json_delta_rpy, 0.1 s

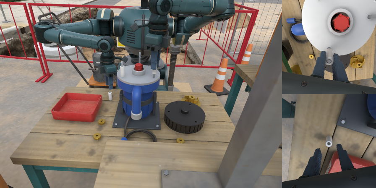R 321 -158 810, 0 -1 -100, 87 50 0, 35. L 470 58 990, 0 -1 -100, -92 40 0, 16. Base. Camera 1110 24 1260, -85 -2 -53, -4 100 3

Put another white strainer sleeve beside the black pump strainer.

{"left": {"position": {"x": 0.0, "y": 0.0, "z": 16.2}, "grip": 0.00}}
